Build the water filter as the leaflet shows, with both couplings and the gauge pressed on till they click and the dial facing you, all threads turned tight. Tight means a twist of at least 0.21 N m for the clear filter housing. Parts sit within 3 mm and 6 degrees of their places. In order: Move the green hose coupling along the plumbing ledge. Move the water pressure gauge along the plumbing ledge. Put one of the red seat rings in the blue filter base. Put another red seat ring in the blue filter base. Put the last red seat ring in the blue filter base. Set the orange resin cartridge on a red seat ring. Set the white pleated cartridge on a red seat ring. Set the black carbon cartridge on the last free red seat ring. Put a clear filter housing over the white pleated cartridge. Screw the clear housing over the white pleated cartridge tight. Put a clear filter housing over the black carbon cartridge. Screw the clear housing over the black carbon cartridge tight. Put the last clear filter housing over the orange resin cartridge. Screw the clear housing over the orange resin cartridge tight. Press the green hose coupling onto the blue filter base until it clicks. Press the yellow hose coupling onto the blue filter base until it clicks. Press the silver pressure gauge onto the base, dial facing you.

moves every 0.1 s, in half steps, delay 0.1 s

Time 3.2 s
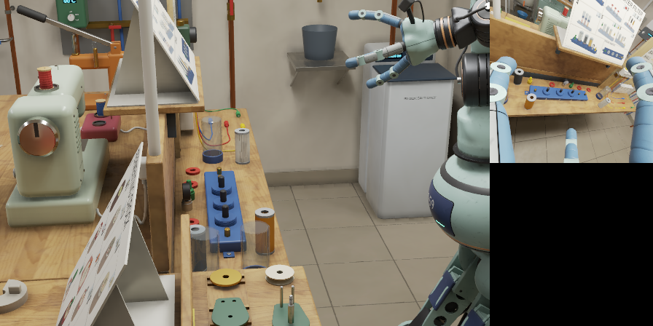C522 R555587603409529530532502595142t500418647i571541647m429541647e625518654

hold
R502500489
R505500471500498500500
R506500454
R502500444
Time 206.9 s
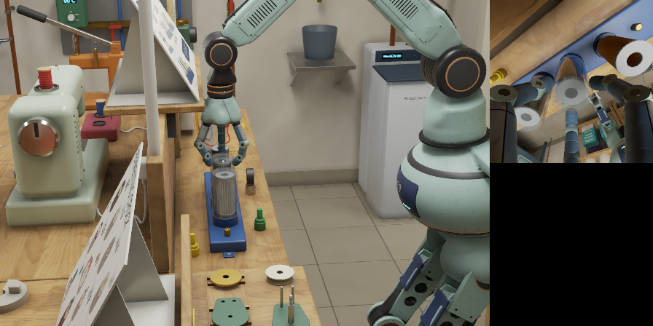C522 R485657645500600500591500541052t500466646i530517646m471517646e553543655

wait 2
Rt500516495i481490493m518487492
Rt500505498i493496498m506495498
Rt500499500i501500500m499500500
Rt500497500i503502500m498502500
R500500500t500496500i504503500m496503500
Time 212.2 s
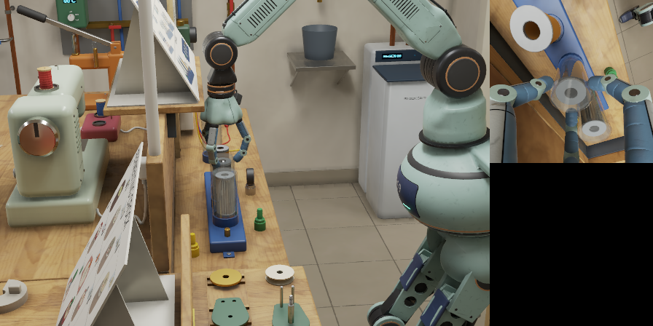C522 R485657645500600500555500417051t500466646i529516646m471517646e553543655

R500500500500604500500
R500500500500608500500
R501500502500608500500
R501500502500606500500
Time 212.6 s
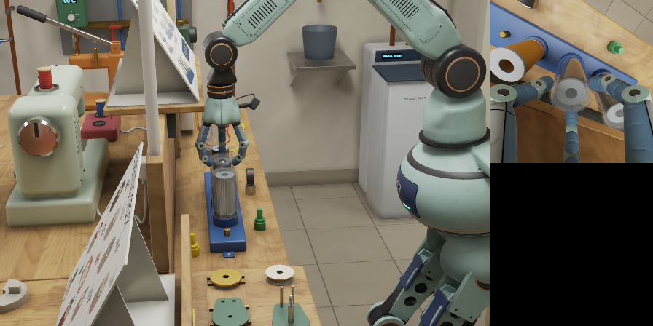C522 R485657645500600500482500402051t500466646i529516646m471517646e553543655

R501500502498608501500
R501500502498608501500
R501500502499606498500
R501500502499608498500
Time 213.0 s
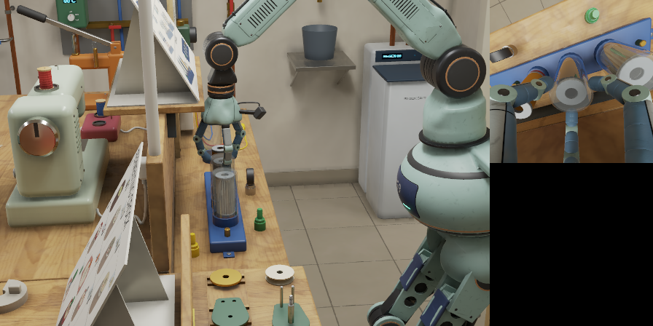C522 R485657645500600500417500445051t500466646i529516646m471518646e553543655

R501500502500610500500
R501500502500608500500
R501500502498608501500
R501500502498606501500
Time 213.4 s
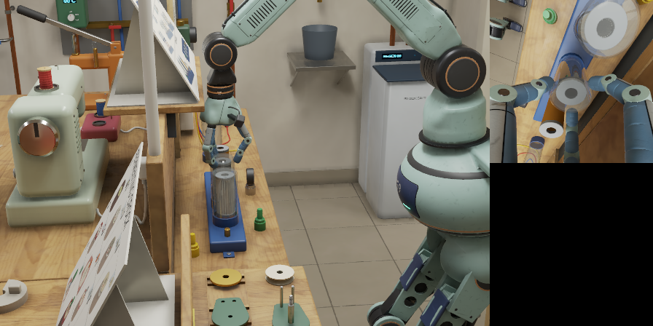C522 R485657645500600500405500532051t500466646i529516646m471518646e553543655

R503500501500608500500
R503500501499608498500
R501500502500608500500
R501500502500608500500
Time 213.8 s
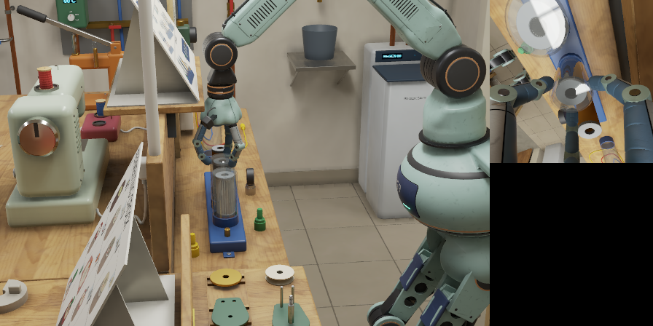C522 R485657645500600500458500591051t500466646i529516646m472517646e553543655

R502500499498608501500i475489489m522485490
R502500499498602501500
R503500501500574500500
R502500499500548500500
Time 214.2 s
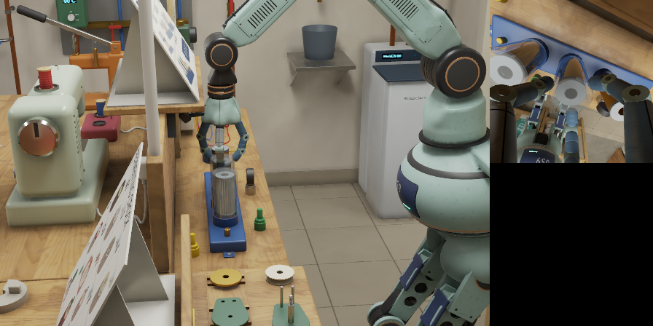C522 R485658645500600500527501596051t500466646i529516646m471517646e553543655

R502500499500534500500
R502500499500532500500
R500500500500532500500
R500500500500532500500
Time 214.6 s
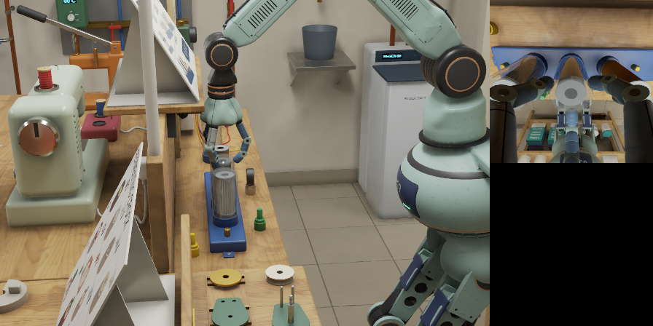C522 R485658645500600500548500588051t500466646i529516646m472518646e553543655

R500500500500532500500
R500500500500532500500
R500500500500524500500t500517494i474491489m521483490
R500500500500516500500
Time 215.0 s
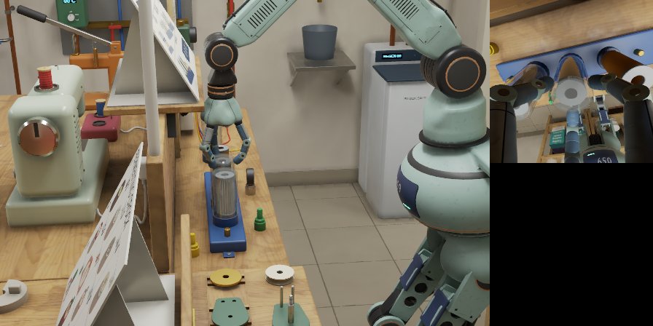C522 R485658645500600500567500575051t500466646i530515646m473518646e553543655

R500500500500514500500
R501500502500512500500i473492489m520482490
R501500502500512500500
R500500500500514500500
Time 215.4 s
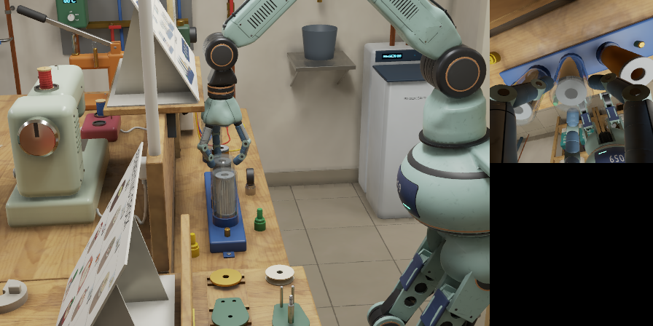C522 R485658645500600500572500569051t500466646i530515646m472518646e553543655

R500500500500514500500
R500500500500500500500i472494489m518481490
hold
R500500500500500500500
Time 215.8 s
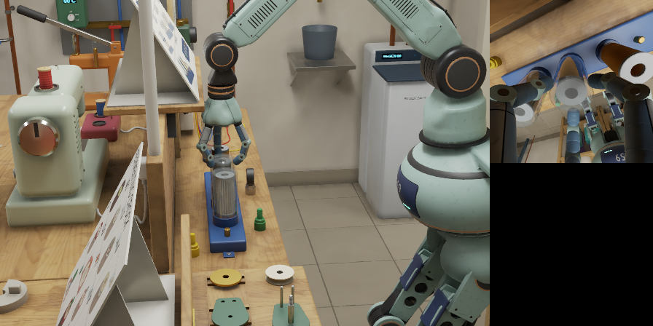C522 R485658645500600500573500569051t500466646i530515646m473518646e553543655

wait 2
Rt500515495i475494491m516484492
Rt500506498i489498497m507493497
Rt500499500i501500500m499500500
Rt500497500i502501500m498501500
Rt500496500i503503500m496502500
Rt500494500i505505500m493503500
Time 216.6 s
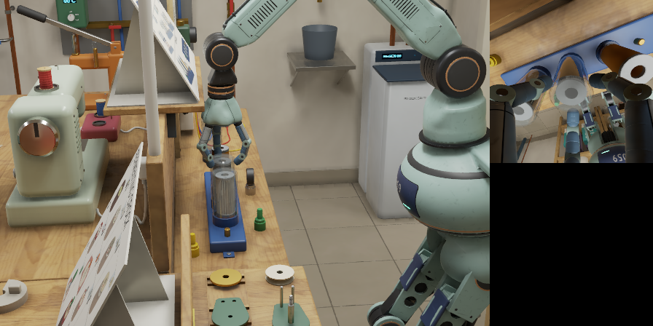C522 R485658645500600500573500568056t500463646i533515646m471520646e553543655

Ri504505500m493502500
Ri502503500
Rm498500500
R500496500500488500500
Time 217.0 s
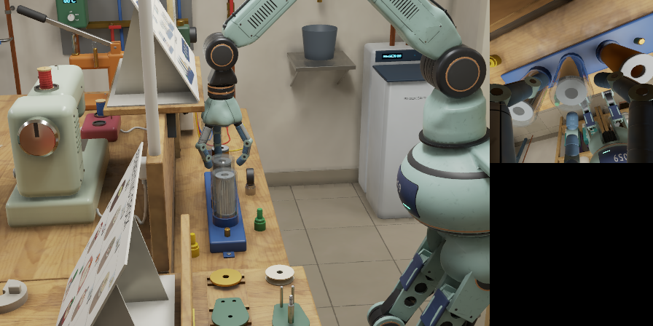C522 R485658645500600500573500568067t500458646i536520646m464522646e553543655

R500492500500470500500m499499501
R500492500500446500500
R500496500500424500500
R498500501500410500500
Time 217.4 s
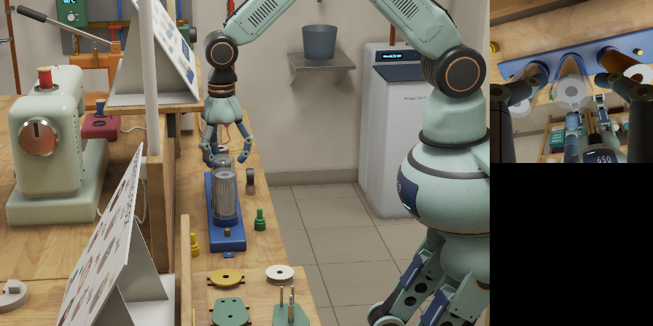C522 R485656645500600500543500590068t500458646i536520646m463521647e554542655

R498500501500406500500
R500500500502408499500
R500500500502410499500
R500500500500408500500
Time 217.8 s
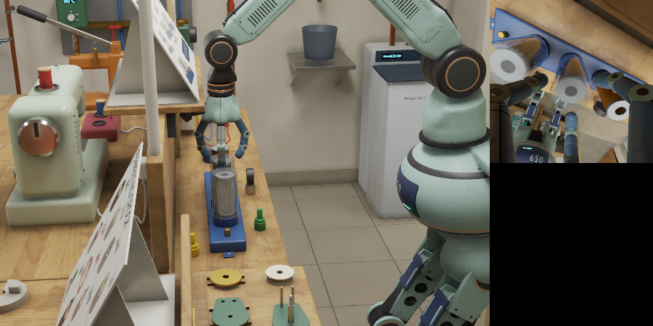C522 R485656645500600500483500598068t500458646i536520646m463521647e554542655

R500500500500408500500
R500500500500406500500
R500500500500408500500
R500500500500440500500
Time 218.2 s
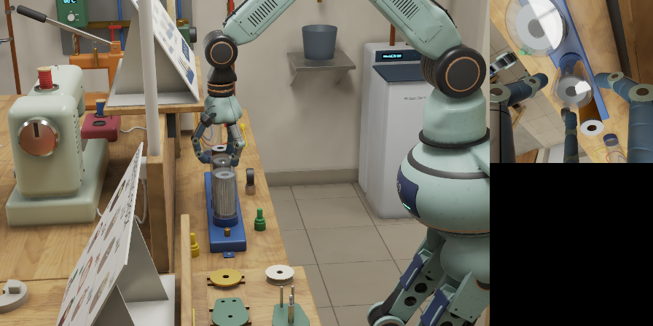C522 R485656645500600500419500558068t500458646i536520646m463521647e554542655

R500500500500476500500
hold
R500500500500500500500
hold
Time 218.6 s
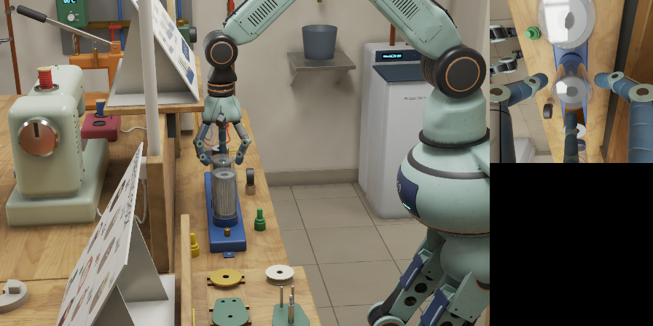C522 R485656645500600500413500549068t500458646i536520646m463521647e554542655

R500488500500500507500
R503474501500500514500t500498501i502502501m499501500
R510470505500500512500
R519476512
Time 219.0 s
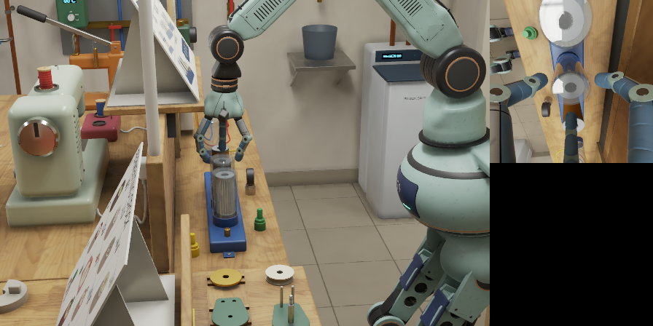C522 R486651646493600500413494549071t500456647i538522647m463521647e559538656

R533482529501498497500i501500500
R549486547501498490500
R561490566501500487500
R562492579501502487500
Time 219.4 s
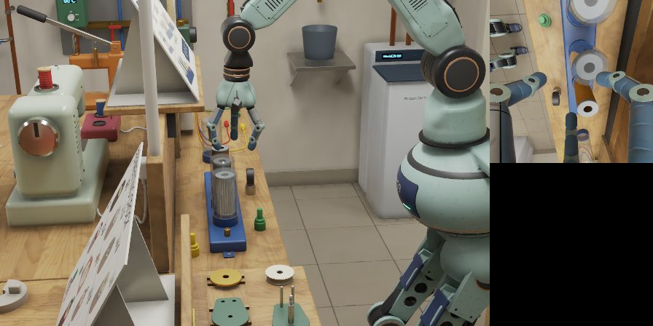C522 R495649655498600500412498548071t500456647i538522647m463521647e565533660

R558492591501504487500
R548492598501506487500
R533490605501506487500
R521490605501506490500
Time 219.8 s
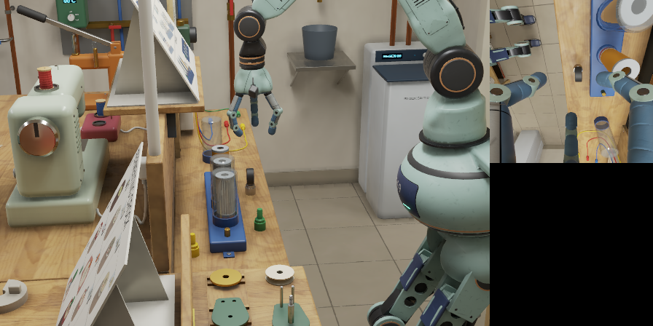C522 R506647676506600500414505551072t500456647i538522647m463521647e569531667

R509490608501508494500
R496492609501506497500
R483494611499504498500
R472496605500502500500
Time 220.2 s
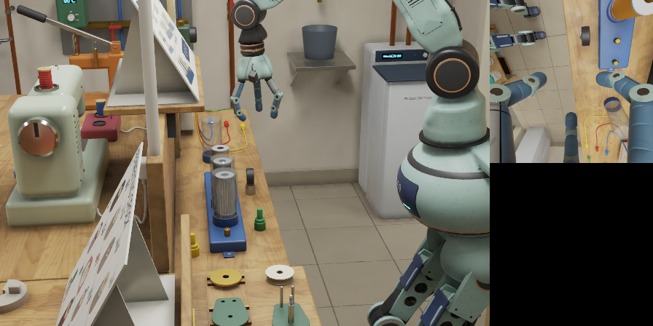C522 R505645699509600498417508555072t500456647i538522647m463521647e567533676

R461500603501498502500
R452504597500496504500
R444510590502494506500
R435516584503490508500
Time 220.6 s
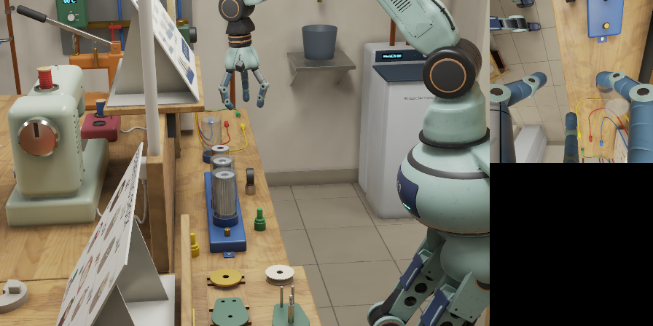C522 R493646722506600498415506552072t500456647i538522647m463521647e559542687

R428524577503488508500
R425528569503488508500
R433530552503488508500
R447532536504490507500
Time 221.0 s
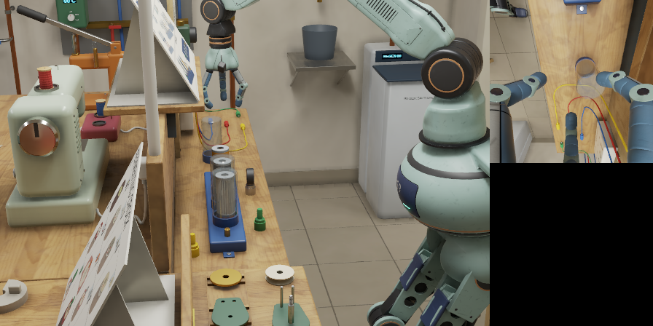C522 R480651735502600499411502545072t500456647i538522647m463521647e549556696

R469522518503494505500
R486508504
hold
hold
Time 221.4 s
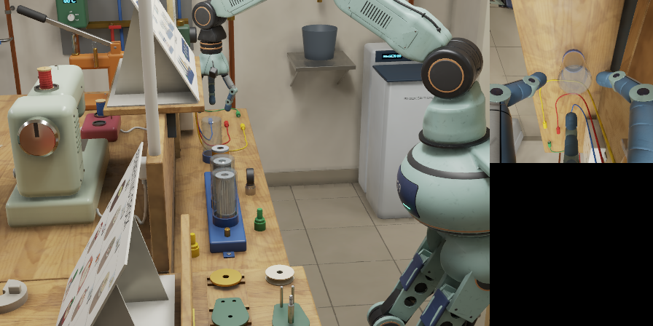C522 R475654737500600500409500542072t500456647i538522647m463521647e546560698

R494516499
R490530499
R493538500
R497538499
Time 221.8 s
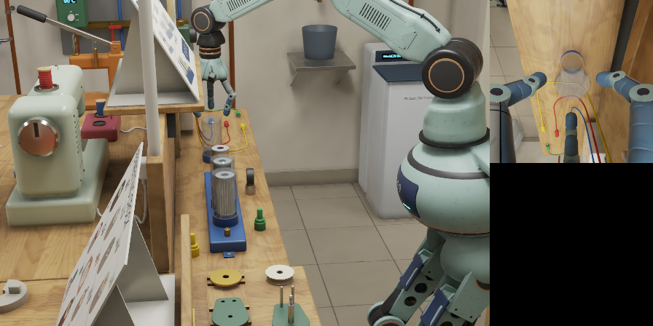C522 R474659737500600500409500542072t500456647i538522647m463521647e544563698

R502534499
R500524500
R500512500
R500504500
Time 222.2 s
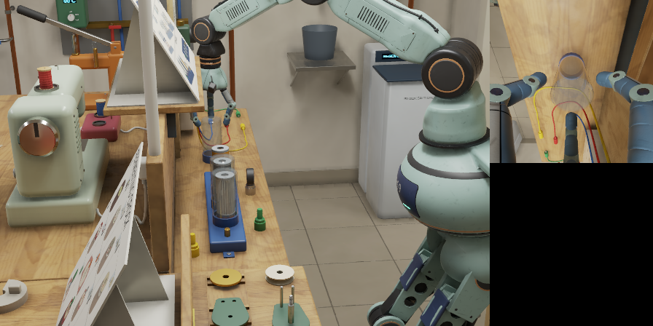C522 R474665737500600500409500543072t500456647i538522647m463521647e543566699

hold
Rt500507500i494497500m505497500
Rt500513500i489494500m511494500
Rt500513500i489494500
Rt500504499i495497499m505497499
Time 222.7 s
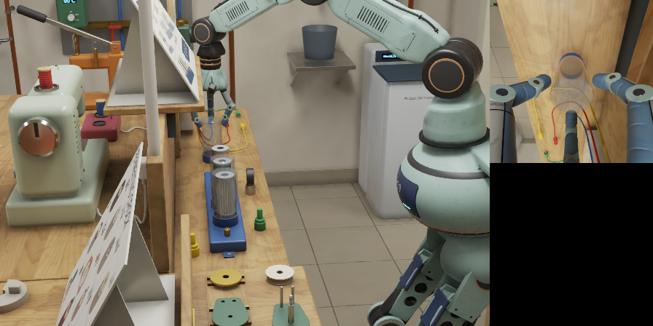C522 R474665737500600500409500543055t500466648i532518648m469518648e543566699

Rt500508497i488493496m512493496
Rt500515494i479488491m521488491
Rt500520492i475486488m525486488
R500500500t500519493i475487489m525486489
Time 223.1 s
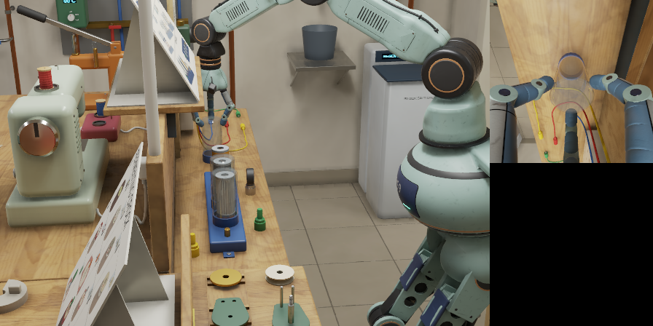C522 R474665737500600500409500543052t500467646i531517646m470517646e543566699

hold
hold
R500478500
R502460499
R508462490
